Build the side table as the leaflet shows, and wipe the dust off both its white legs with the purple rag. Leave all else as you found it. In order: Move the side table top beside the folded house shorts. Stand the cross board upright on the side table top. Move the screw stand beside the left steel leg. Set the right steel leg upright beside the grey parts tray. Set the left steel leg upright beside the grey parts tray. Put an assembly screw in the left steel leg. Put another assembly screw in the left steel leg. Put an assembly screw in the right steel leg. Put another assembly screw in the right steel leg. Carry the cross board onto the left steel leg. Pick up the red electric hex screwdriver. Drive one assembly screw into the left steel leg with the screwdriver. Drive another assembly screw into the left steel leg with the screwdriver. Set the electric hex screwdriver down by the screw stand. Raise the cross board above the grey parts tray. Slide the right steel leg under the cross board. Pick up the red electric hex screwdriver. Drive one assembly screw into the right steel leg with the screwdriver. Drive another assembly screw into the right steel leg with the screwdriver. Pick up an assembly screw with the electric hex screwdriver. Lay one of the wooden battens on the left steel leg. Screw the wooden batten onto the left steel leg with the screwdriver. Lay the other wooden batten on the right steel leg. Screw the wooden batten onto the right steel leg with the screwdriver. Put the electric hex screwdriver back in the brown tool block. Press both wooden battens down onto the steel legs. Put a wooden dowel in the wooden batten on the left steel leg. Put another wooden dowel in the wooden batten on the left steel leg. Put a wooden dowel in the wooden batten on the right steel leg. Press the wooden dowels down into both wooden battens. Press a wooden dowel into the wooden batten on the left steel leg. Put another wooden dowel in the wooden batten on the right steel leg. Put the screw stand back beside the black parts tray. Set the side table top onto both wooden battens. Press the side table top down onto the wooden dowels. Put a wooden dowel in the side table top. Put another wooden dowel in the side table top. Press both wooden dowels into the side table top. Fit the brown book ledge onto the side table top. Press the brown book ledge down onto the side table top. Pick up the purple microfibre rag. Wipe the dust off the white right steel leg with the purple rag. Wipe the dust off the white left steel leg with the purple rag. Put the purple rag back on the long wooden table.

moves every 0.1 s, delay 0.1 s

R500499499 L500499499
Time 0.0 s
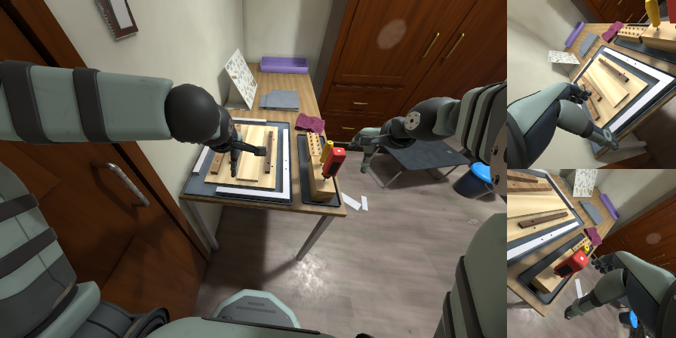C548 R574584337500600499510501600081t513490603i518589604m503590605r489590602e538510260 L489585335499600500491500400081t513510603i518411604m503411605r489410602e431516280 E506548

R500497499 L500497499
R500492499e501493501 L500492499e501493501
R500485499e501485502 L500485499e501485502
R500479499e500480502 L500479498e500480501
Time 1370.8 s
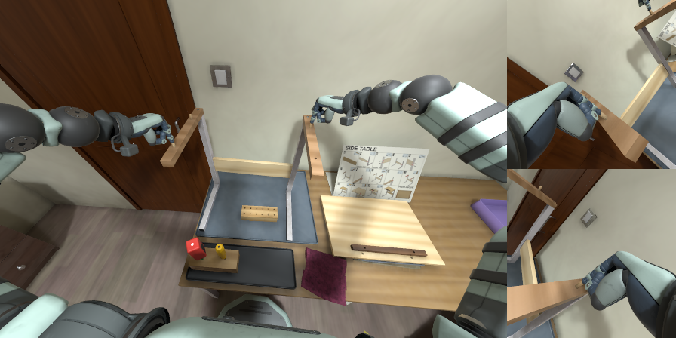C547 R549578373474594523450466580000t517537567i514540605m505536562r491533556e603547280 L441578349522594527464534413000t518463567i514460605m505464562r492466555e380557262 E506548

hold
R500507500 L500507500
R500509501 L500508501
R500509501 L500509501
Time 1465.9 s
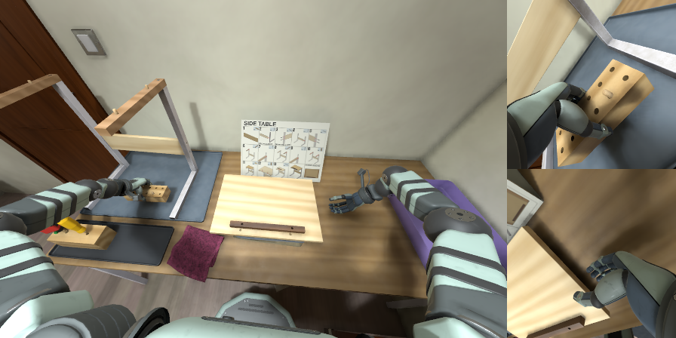C548 R583661344405530507530596497040t513513604i518566606m504565605r489567602e601586283 L379662355499600500491500400054t512494606i518427608m504428605r490426602e377575267 E506548

L505499456
L506500455500501500500
L506500455r500503500
L505500455499501500500e498520459
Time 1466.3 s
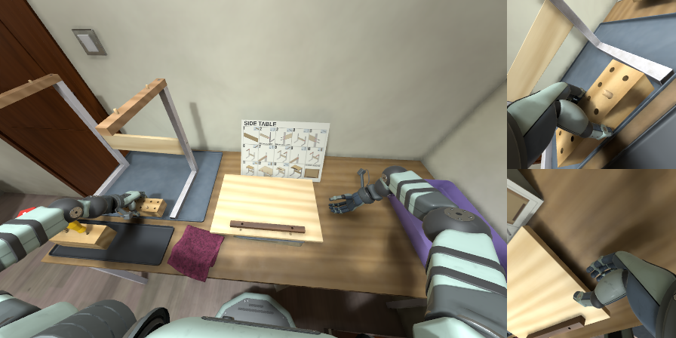C548 R583661345405530507530595497040t513513604i518566606m504565605r489566602e601586283 L382662336499600501490501400054t512494606i517427607m503428605r490428602e372584244 E506548

L505501456e501513463
L504505457500501499500i500522499r500505500e504512465
L501511462
L499515469
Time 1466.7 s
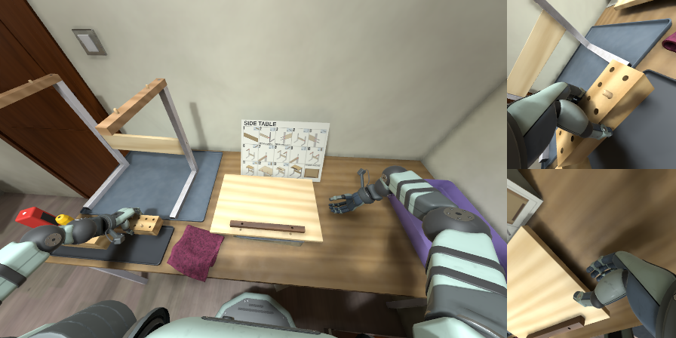C548 R583661345405530507530596497040t513513604i518566606m504565605r489566602e600586284 L384663317500600500489500401054t512494606i517427607m503428605r489427602e374591225 E506548

L498513479
L499508489
L499504495
hold
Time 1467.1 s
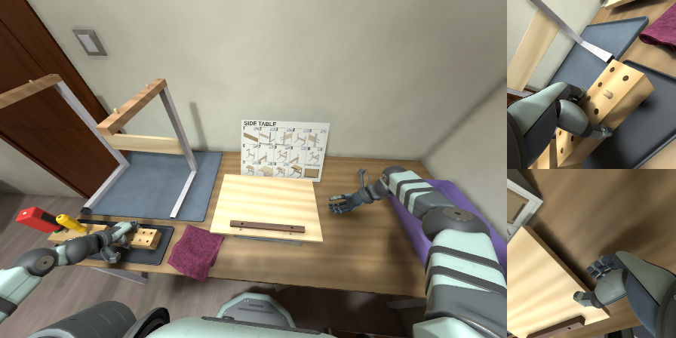C548 R583661345405530507530595497040t513513604i518566606m504565605r489566602e600586284 L384668310500600500489500401054t512494606i517427607m503428605r489428602e376592220 E506548

hold
hold
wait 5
L499500500
hold
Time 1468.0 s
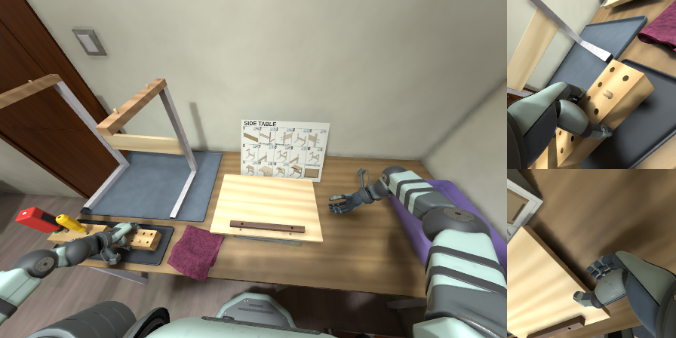C548 R583661345405530507530595497040t513513604i518566606m504565605r489567602e600586284 L384668310500600500489500401054t512494606i517427607m503428605r489428602e376592220 E506548

hold
hold
L499507499
L499514499
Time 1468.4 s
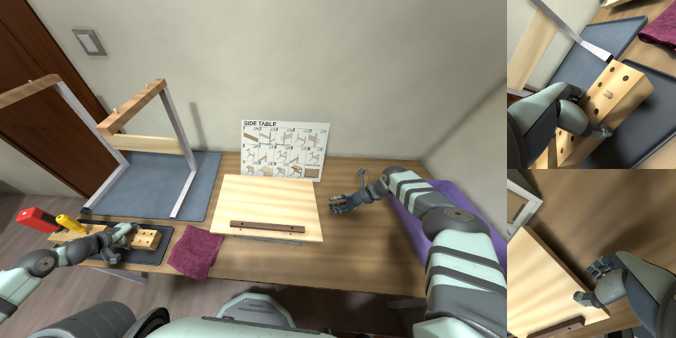C548 R583661345405530507530595497040t513513604i518566606m504565605r489566602e600586284 L384669310500600500489500401054t512494606i517427607m503428605r489428602e376592221 E506548

L499513499
L498509499
L499508499
L499508499
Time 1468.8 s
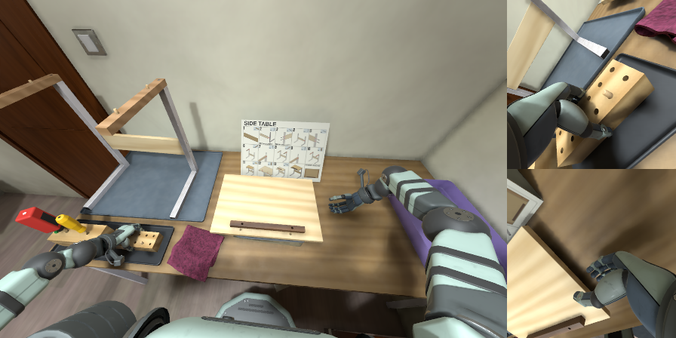C548 R583661345405530507530595497040t513513604i518566606m504565605r489566602e600586284 L384674310500600500489500401054t512494606i517427607m503428605r489428602e375592223 E506548

hold
L499506498
hold
Lm501521495r500502500
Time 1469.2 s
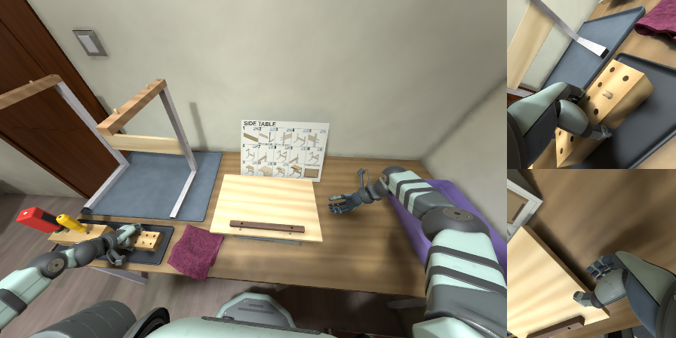C548 R583661345405530507529596497040t513513604i518566606m504565605r489566602e600586284 L383674311500600501489501401054t512495606i517428608m503429605r489428602e375592224 E506548

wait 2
Lt501474497i499511500m500511498r500502500
Lt500501500i499500500m499500500r500501500
Li500499500r500499500
L498506497m500499500
Lt500499500i501499500m501499500r500498500
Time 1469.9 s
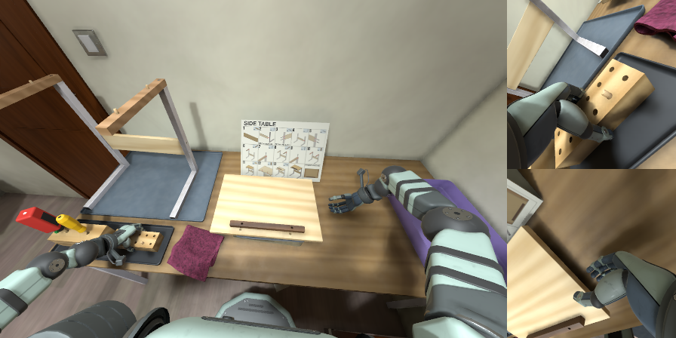C548 R583661345405530507530595497040t513513604i518566606m504565605r489566602e600586284 L383675310500600501489500401059t512498605i517426607m503427605r489427602e375592223 E506548

L499503497m501499500r500498500
Lt500503500i500496500m500495500r500495500
Lt500508499i500491498m500490500r500491500
Lt500510498i500488497m500489500r500489500
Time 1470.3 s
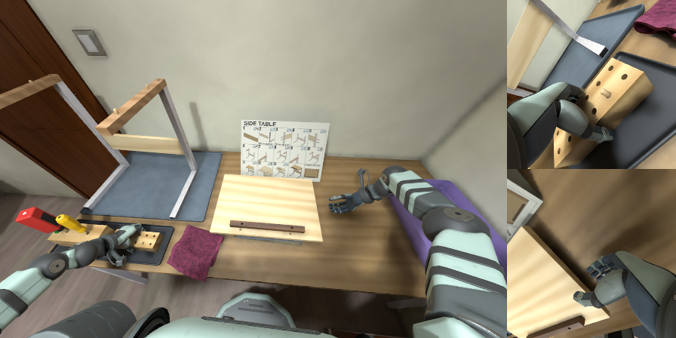C548 R583661345405530507530596497040t513513604i518566606m504565605r489567602e600586284 L383675310500600501489501401065t512500605i517421607m504424605r489423602e375592223 E506548

Lt501509498i500490497m500492500
Lt500504499i500490496
Lt500499501i500494498
Li500499500
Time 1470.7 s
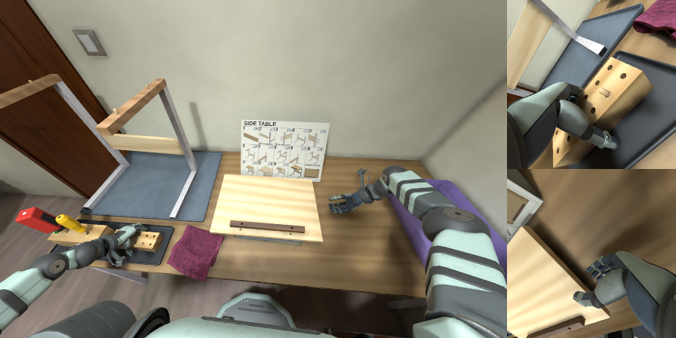C548 R583661345405530507530595497040t513513604i518566606m504565605r489566602e600586284 L383675310500600500489500401081t513509604i517409603m504414605r489414602e375593223 E506548

Li500502501
hold
Li500503501
L499491500
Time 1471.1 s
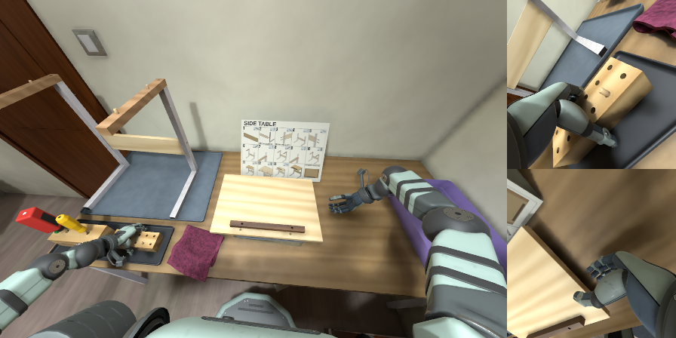C548 R583661345405530507530595497040t513513604i518566606m504565605r489567602e600586284 L383675310500600500489500401081t512507604i517411604m504414605r489414602e375592223 E506548

L499474500i500502501
L499462499i500502501
L499458498e500494496
L499468499e499496501
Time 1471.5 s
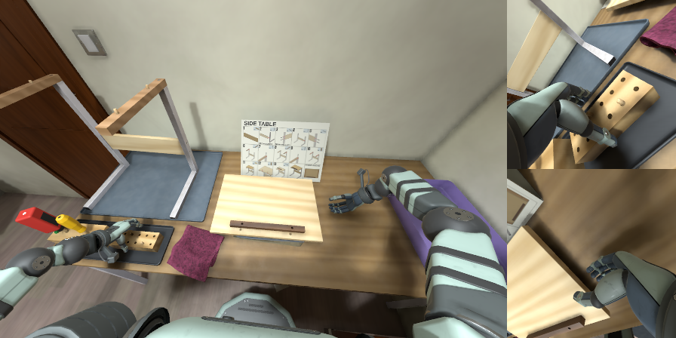C548 R583661345405530507529596497040t513513604i518566606m504565605r489566602e600586284 L384661310500600500489500401080t512507604i517414605m504414605r489414602e376590219 E506548

L498486499e498498506
Le498500508
hold
hold
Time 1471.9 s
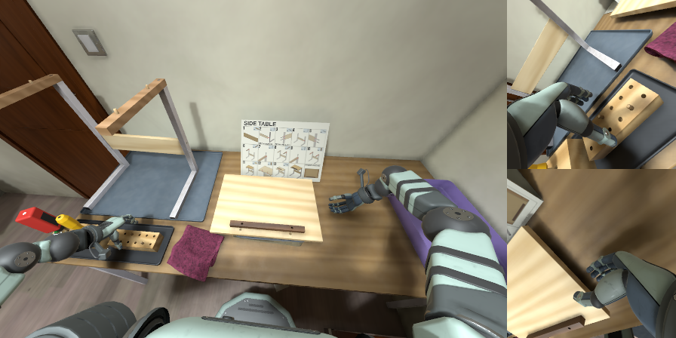C548 R583661345405530507530595497040t513513604i518566606m504565605r489566602e600586284 L383657310500600500489500401080t512507604i517414605m504414605r489414602e376591218 E506548

L499501499
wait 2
R487512495500501499500t500502500i500498500m500498500r500498500 L502501502498499499500t500498500m500502500r500501500
R480523495501502498500t500504500m500499500 L507500505496497497500t500495500i500503500m500505500r500505500
R484518496t500508499i500495499m500498499 L517499513493491494500t500492500i500507500m500508500r500508500
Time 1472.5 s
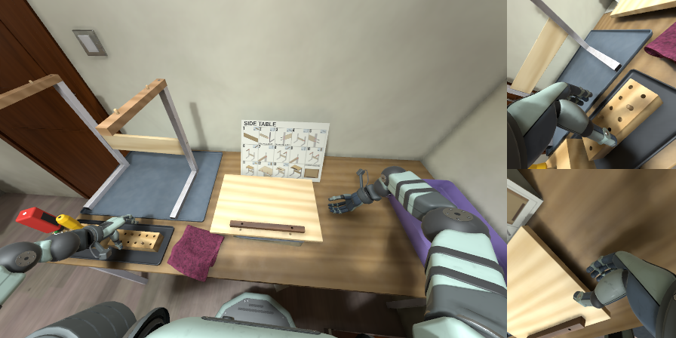C548 R580664345405531508531595497038t513514604i518565606m504564605r489566602e601589283 L385657311501600498490498401078t513505605i517415605m504415605r489415602e375590221 E506548

Rt500501500i500499500m500499500 L527498519489486490500t500490500i500509500m500510500r500510500
L533497524485484488500t500490500i500510500m500511500r500510500
L535497525484482487500t500489500i500510500m500511500r500511500
L535498525484481486500t500490500i500510500m500511500r500511500
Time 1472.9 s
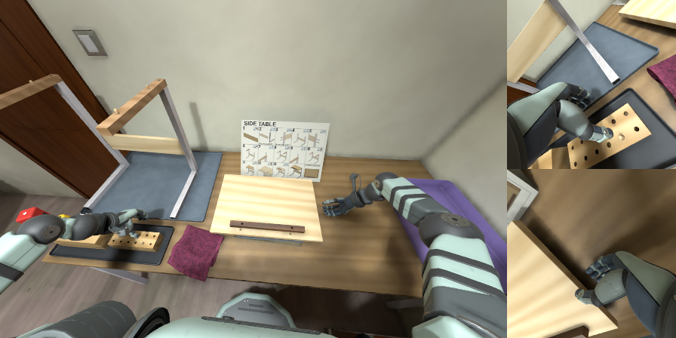C548 R578667345405531509531595498034t513516604i518563605m504563605r489565602e601590283 L398655319517597482509480402054t513494605i517426606m504428605r489427602e372582242 E506548

L536498525484481486500t500496500i500508500m500505500r500505500
L535499525485480486500t500497500i500504500m500504500r500504500
L535501524486479486500t500497500i500503500
L534502524486479486500t501483497i500509498m500506499
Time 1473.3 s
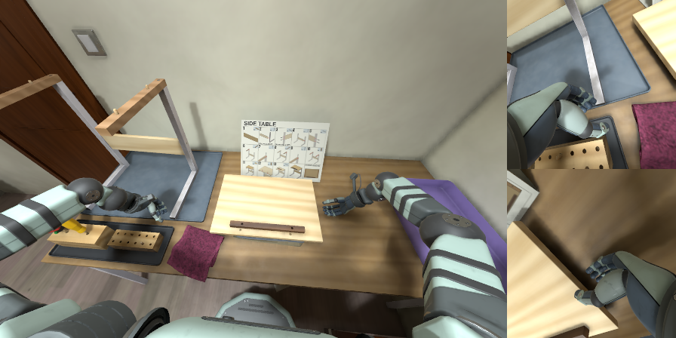C548 R578667345405531509531595498035t513516604i518563605m504563605r489565602e601590282 L412654329540587471528458414040t513487605i517435606m504435605r489434602e375574261 E506548

R496500494 L533503525486480486500t500499500i500501500m499500500
L532506524486480486500
L531509521485480487500e530509542
L528514519484480488500m500499500
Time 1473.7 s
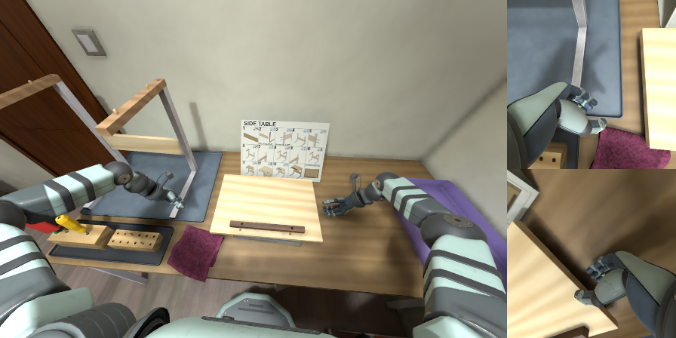C548 R578667345405531509531595498035t513516604i518563605m504563605r489565602e601590282 L428655340566569470540434437032t513482604i517438605m503437605r489436602e384571279 E506548

L525519518483481488500
L524520517483481488500
L524520516484481488500
L522519515485482489500
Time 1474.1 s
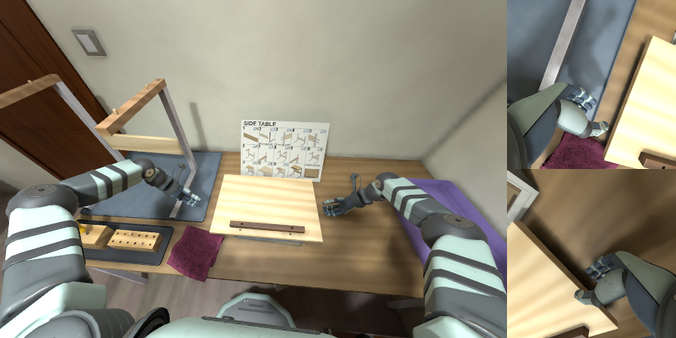C548 R578667345405531509531595498035t513516604i518563605m504563605r489565602e601590281 L443663349586546479540412473036t512485605i517437606m503436605r489436602e397581294 E506548

L519517513486485490500
L513512508490489493500
L507507503495494497500
L502503500
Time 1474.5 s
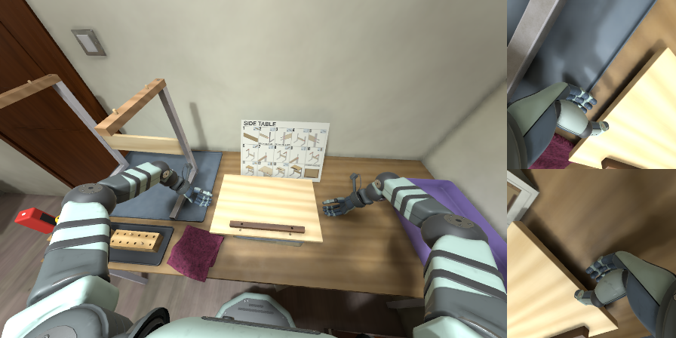C548 R578667344405531509531595498035t513516604i518563605m504563605r489565602e601590281 L451668355594532490531405497035t512485605i517437606m503439605r489436602e405588299 E506548

hold
L500502498500500499500m500495501
hold
Lm501494502
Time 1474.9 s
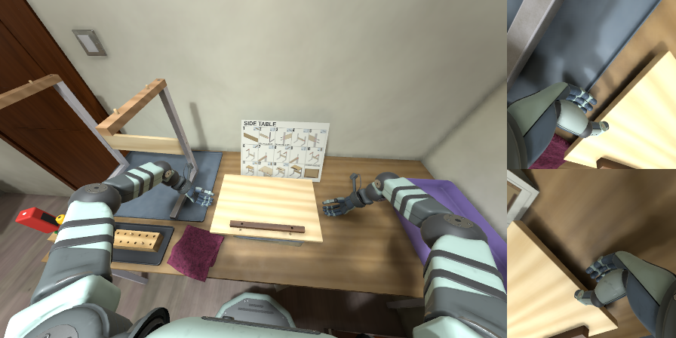C548 R578667345405531509531595498035t513516604i518563605m504563605r489565602e601590282 L451669356595531491531405498034t512485605i517437606m503440604r489436602e406588300 E506548

Lm501493502
Lm501493501
hold
Lm500493500
hold
Lm500492501
Lm500491501
R496500496
R495501497499500500500
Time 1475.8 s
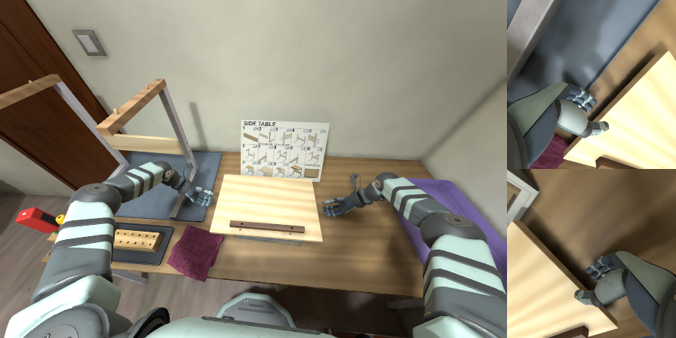C548 R578667345405531509531595498035t513516604i518563605m504563605r489565602e601590282 L451668356595531491531405499035t512485605i517437606m503438605r489436602e406588300 E506548

Lm500491501
hold
hold
R495501495 L499505497m501491501
R493502495 L501506496
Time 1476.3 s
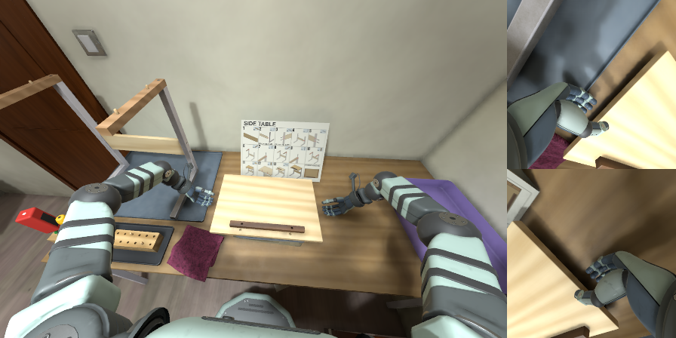C548 R577668345405531508531595497035t513516604i518563605m504563605r489565602e600590283 L451668356595531491531405499035t512485605i517437606m503438605r489436602e406588300 E506548

R488505495 L505510495
R485508496 L510513495m501489501
R484508497 L514515494m500487501
R484506498 L517516493m500484501
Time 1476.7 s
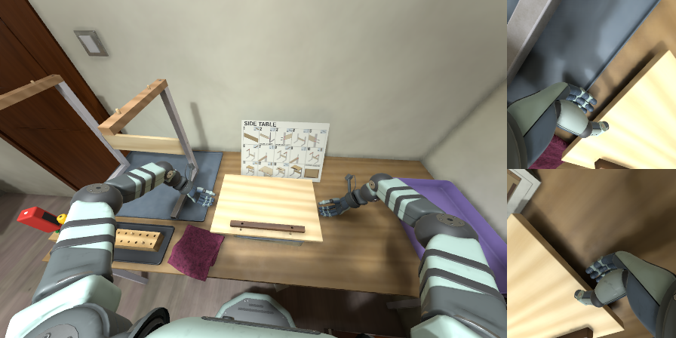C548 R573670346405531508531595497035t513516604i518563605m504563605r489565602e599592284 L453670357594533492533406498032t512485605i517437606m504443605r489437602e407589302 E506548

R502500498 L498501500499500499500t500498500i500502500m500484502r500501500 B500500500
Lm500482502
Lm499485501
R496497495 Lm500487500
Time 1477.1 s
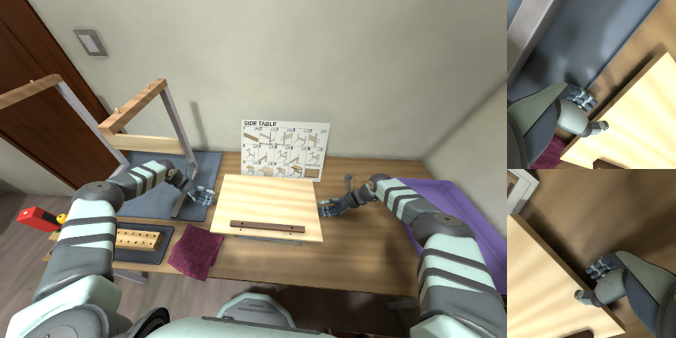C548 R574670346405531508531595497035t513516604i518563605m504563605r489565602e599592283 L453668357594534492534406499033t513484605i517438606m503437606r489438602e407587301 E506548

Lm500488500
L498503496m500489500
R497501496 Lt500502500i500498500m500488500r500498500
R496502495 L498504496501500501500t500505500i500494500m500485499r500494500
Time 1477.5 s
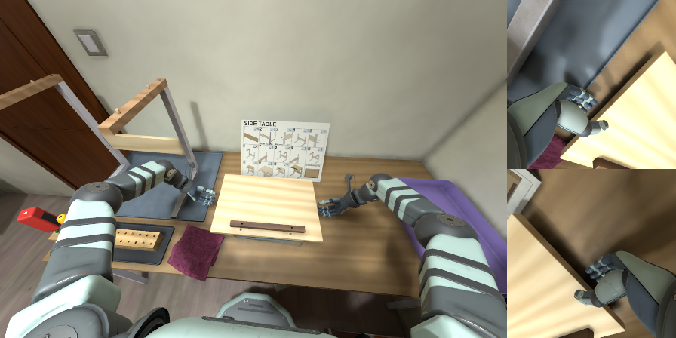C548 R574670346405531508531595497035t513516604i518563605m504563605r489565602e599592283 L453668357594533492533405499034t513483605i517438606m504435606r489438602e407588301 E506548

R493502495 L499504496501501503500t500505500m500484499
R490502495 L501504495502501506500m500484499
R488503496 L502504494502500509500
R487502496 L503504493502500510500
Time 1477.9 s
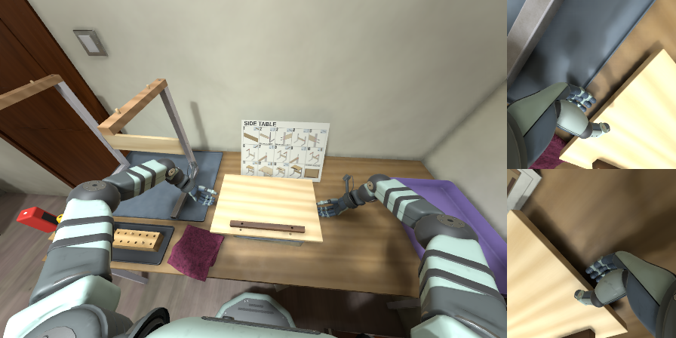C548 R571671345405531508531595497035t513516604i518563605m504563605r489565602e599592283 L454668357591541493541409496044t512488605i517433606m504430605r489432602e406585301 E506548

R486501497 L504504493501501511500
R487500497 L505507493501501510500m498491500
R488500496 L506509493501500508500m498493500
R491501496m499501500 L507511494500500505500m498496500
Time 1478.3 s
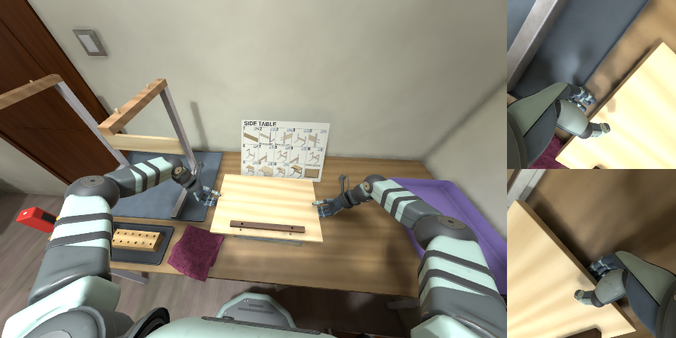C548 R567671346405531508531595497035t513516604i518563605m504563605r489565602e599593282 L457669355584553493553415494046t512488605i517433606m504426605r489432602e407583302 E506548

L507511495500500502500m498497501
R496500497m500501500 L506510496m499498501
L507510495499501497500m499500500
L508509496499501494500m500501500
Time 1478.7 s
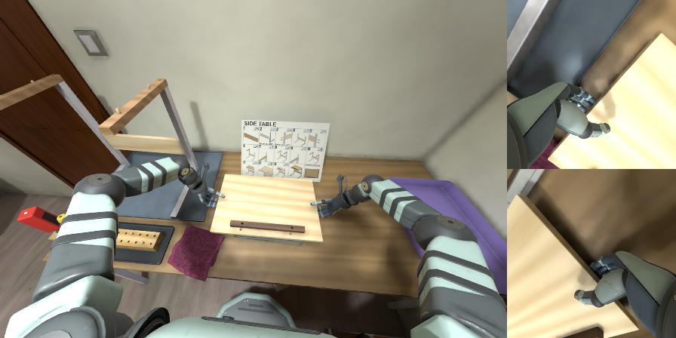C548 R566671346405531508531595497035t513516604i518563605m503563605r489565602e600593283 L462672354583556493556417495046t513489605i517433606m502428606r489432602e410584304 E506548

L506502497500500494500m501501500
L504502496m501500500
L502502497501501498500
Lm501499500
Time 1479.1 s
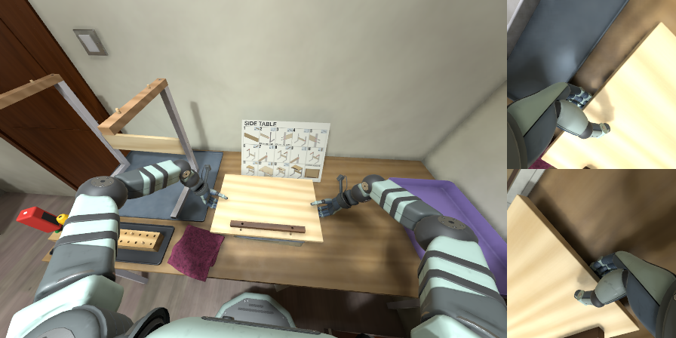C548 R566671345405531508531595497035t513516604i518563605m503563605r489565602e600593282 L464672354585551493551414495044t513489605i517433606m503431605r489432602e410585303 E506548

hold
hold
Lm500498500
hold
Rm500501500 Lm500498500
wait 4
R498501496
hold
hold
Rt500502500i500497500m500498500r500497500 L498501499500500499500t500498500i500503500m500501501r500503500
Rt500504500i500494500m500495500r500494500 L498500499t500495500i500505500m500504501r500505500
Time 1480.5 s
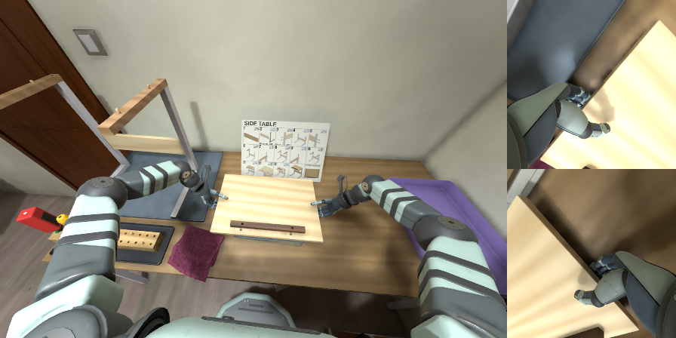C548 R567671345405531508531595497035t513516604i518563605m503563605r489565602e600593282 L464672354586551492551414495043t513489605i517433606m503433605r489432602e410586303 E506548

R498500496t500504500m500495500 L498499498500501497500i500505500m500505500r500505500
Rt500504500i500494500m500495500r500494500 L497498498500501495500t500495500i500506500m500506500r500505500
R497497495t500504500i500494500m500495500r500494500 L496497498500500495500t500495500i500506500m500506500r500505500
R496496495t500504500i500494500m500495500r500494500 L496497498500500494500t500495500i500506500m500505500r500505500
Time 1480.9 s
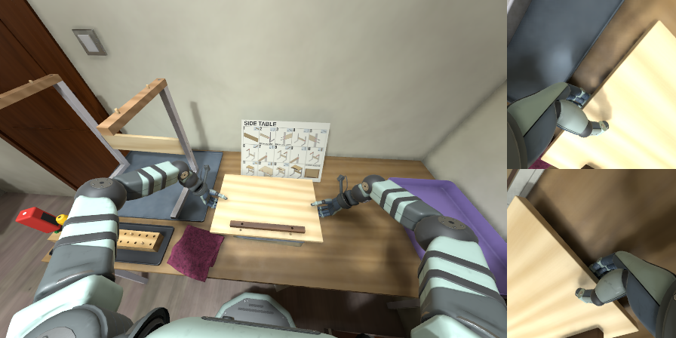C548 R567671345405531508531595497024t513520604i518556606m504557605r489557603e600593281 L464672353588546492546411495032t513483605i517439606m503439606r489438602e408586302 E506548

R496495496t500504500i500499500m500499500r500499499 L496497498500500494500t500495500m500506500r500505500
R496494497t500504500i500499499 L497497498500500494500t500495500i500501500m500506500r500501500
R496493496t500504500m500500499 L497496498500500494500t500495499i500501499m500501499
R496493495t500504500r501498499 L497495498500500494500t500495500
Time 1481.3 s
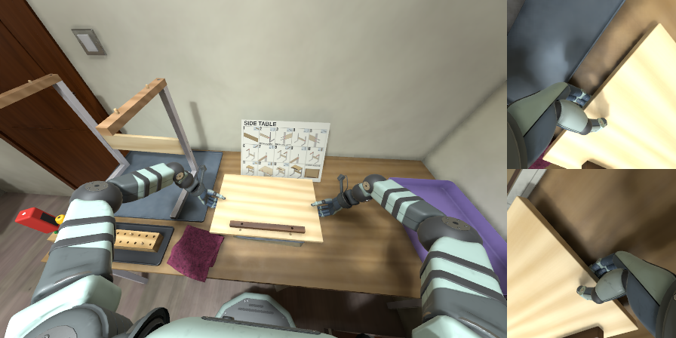C548 R566670345405532508531595497021t513525604i518558606m503558606r489559603e601592280 L463671353592538492538408496023t513477605i517441606m503442607r489440603e406587299 E506548

R497494495t500504500r501498499 L497495498500500494500t500496500
R498495496t500504500i500497499m500498499 L497496498500500495500t500496500i500502499
R498496496t500504500r500499500 L497497498500500497500t500495500m500502499
Rt500504500m500498499 L498497498500500498500i500502500
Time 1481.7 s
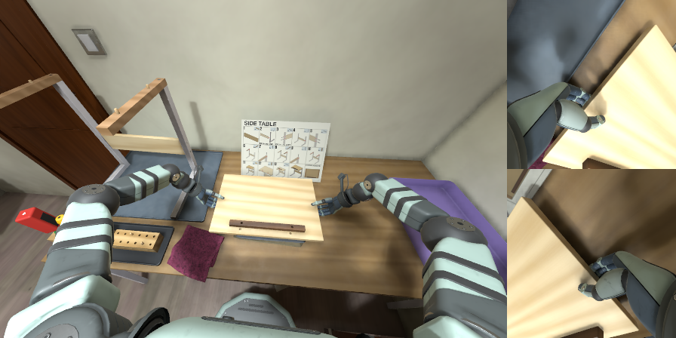C548 R566668345405531508531595497018t513529604i518559606m503559606r490560602e602591280 L463669353595531492531405496021t513472605i517438606m503439606r489439603e405588299 E506548

R498498495t500504500i500497499m500498499 L498498498t500496500i500501500
Rt500504500m500498499r500498499 Lt500496500m500502499r500502499
Rt499504500i499497499m500498499 Lt500496500
Rt500502499m500498499r500498499 Lt500496500r500502499
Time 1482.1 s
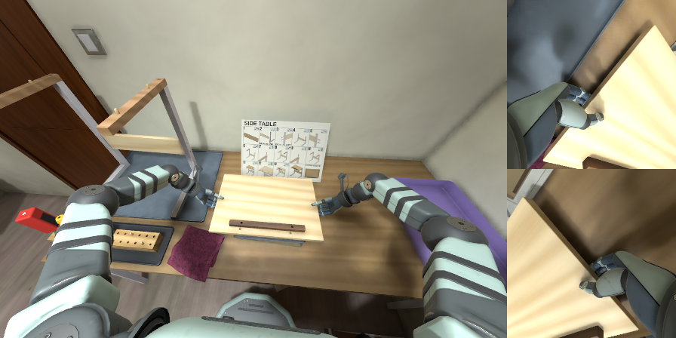C548 R566668345405531508531595497015t513533605i518561606m503561606r489561603e602591280 L463669353595530492530405496018t513468605i517437606m503438606r489438603e405588298 E506548

Rt502517492i499486497m500492498r500496499 Lt500496498i500505499m500504499
Rt505533479i499475492m500486495r501493498 Lt502481491i500515497m500509497r501504499
Rt508540467i499467486m501481492r501490497 Lt505468478i500525492m501514495r501507498
Rt507538468 Lt507461468i499532487m501519493r501509498
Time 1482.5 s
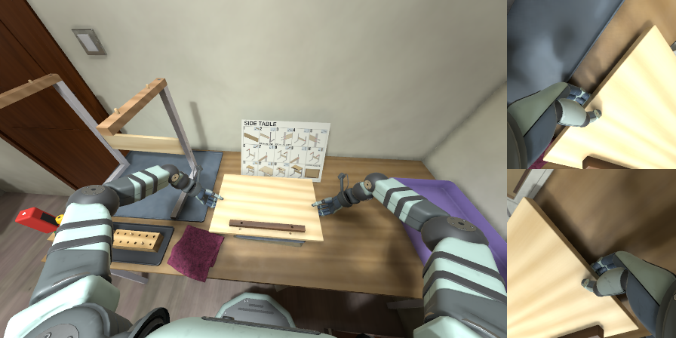C548 R566668345405531508531595497009t514539603i518560606m504561606r490562602e602591280 L463669353595530492529404496010t514460602i519438606m503438606r490437602e405588298 E506548

Rt507537469 Lt507463469
Rt506537470m500481492 Lt506464470m500518493r500509498
R499498495i498467485
R499497495 L498498498
R500495495 L498496498
R501491494 L500491497
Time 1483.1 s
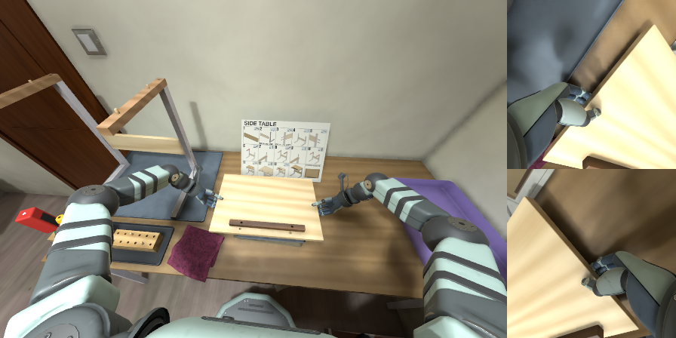C548 R566667345405531508531595498009t514539603i518561606m504561606r490561602e602591280 L463668353595530492529404496009t514460602i519438606m503438606r489438602e405588298 E506548

R502486493 L501486496
R503482493 L501483495
R503481493 L501482494
R503482494 L501482495
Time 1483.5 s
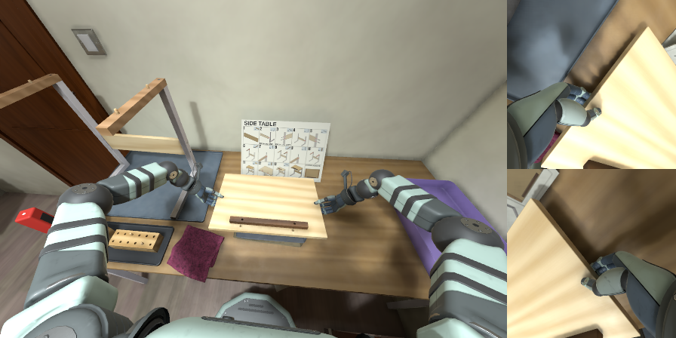C548 R567661344405531508531595497009t515539603i518561606m504560605r490560602e605587278 L464662352595530492529404496009t515460602i519438606m503439606r489439602e402585297 E506548

R503484494 L501485496
R502489494 L500490497
R500493495 L499494497
L498496498t504465471i498533486r501508498
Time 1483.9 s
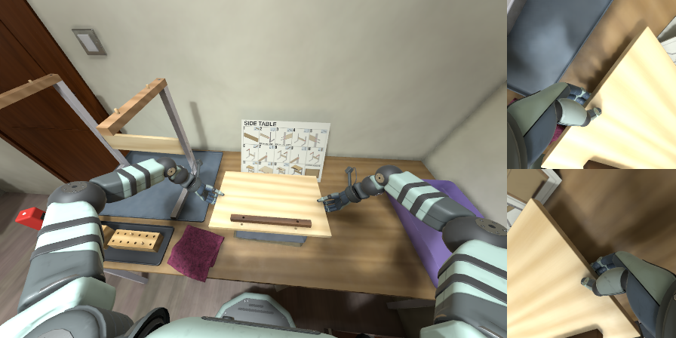C548 R568656343405531508531595497009t515539603i518561606m504560605r490560602e606585277 L465658352595530492529404496009t515460602i519438606m503439606r489439602e401583297 E506548

Rt504536471
hold
hold
hold
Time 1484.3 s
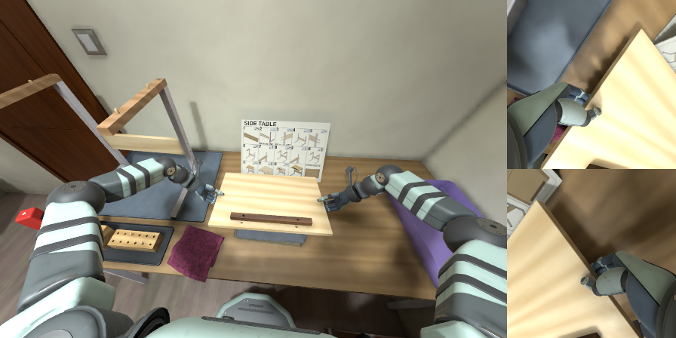C548 R568656343405531508531595497009t516539603i518561606m503559605r490558601e606585277 L466658352595530492529404496008t516460602i516437605m502440605r490441602e401582297 E506548

hold
hold
R501497495 L499498497
R503495495501500500500t501536472r500494499 L502496497t503466472
R508492495503500500500 L507490497502500501500
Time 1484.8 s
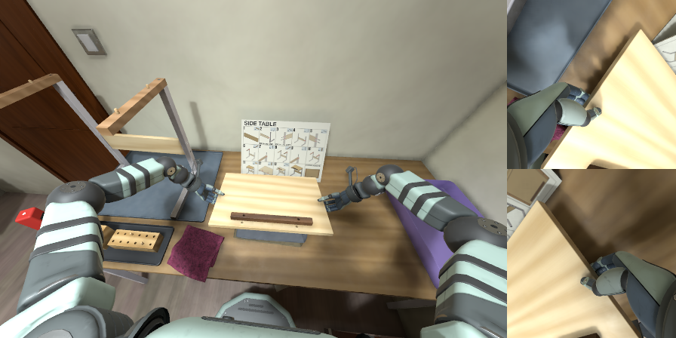C548 R569655343405531509530595498009t516539603i518561606m503559605r490558602e607584276 L466657351595529492529404496008t516460602i516437605m502440605r490441602e401582297 E506548

R513488495504500499500 L512486497504500500500
R517485495504500499500 L515484497505500500500
R518485494504500499500 L516484496504500500500
R519484494504500499500t501536472r501493498 L517484496504500500500t502466472
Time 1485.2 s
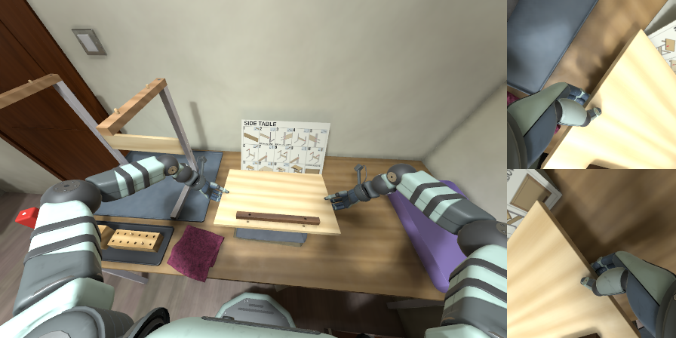C548 R576650343405530510531595503009t516539603i518561606m503559605r489558602e610582273 L473651351595530493529405490008t516460602i516438605m502440605r490441602e400580296 E506548

R519484495504500499500 L517484496505500501500e511499508
R519484495505501500500 L517483496505500501500
R518485494505500500500 L516484496504499500500
R517486494504500499500 L515485497504499500500
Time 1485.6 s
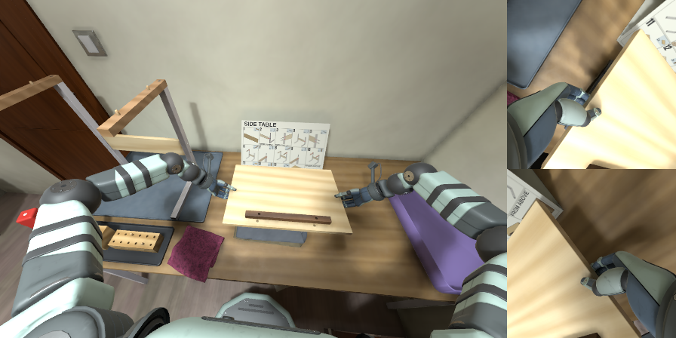C548 R585645342405529512530595510009t516539603i518561606m503559605r490558602e613579269 L482646350595530496529406484008t515460602i516438605m502440605r490441602e400580296 E506548

R515486495504500499500 L513486498504500500500
R510490495 L508490498t501466473m502517493
R505494496t500536472i499466484 L503494497501500500500
L499497498
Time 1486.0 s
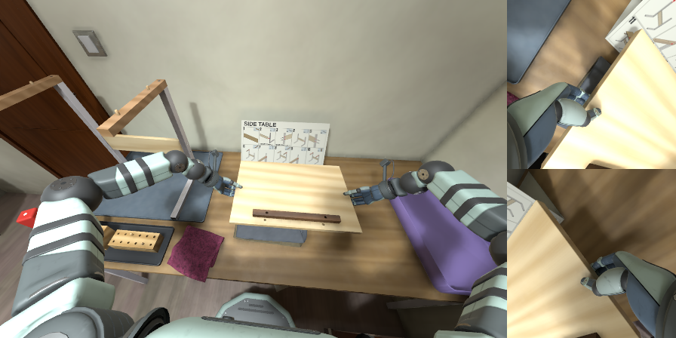C548 R590641342405529513531594513009t515538603i517561606m503559605r490558602e614577267 L487642350595530496529406481009t515460602i516438605m503440605r490441602e401579297 E506548

hold
hold
Rt500535473 L497498498501500501500
hold
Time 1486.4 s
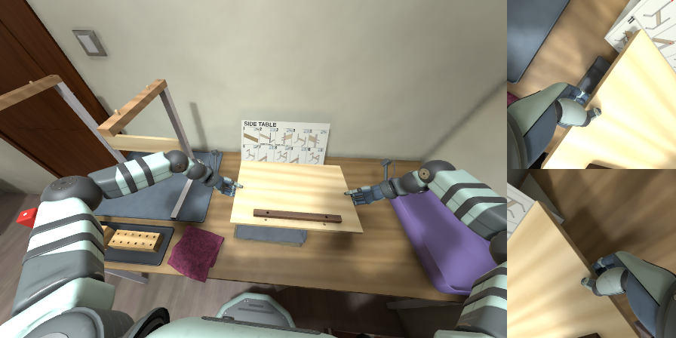C548 R590641342405529513531594513009t515538603i517561606m503559605r490558602e614577267 L487641350595530496529406480009t515460602i516438605m504440605r490441602e401579297 E506548

L497499498
hold
hold
R498497495 L497497498
R498491495 L497492498
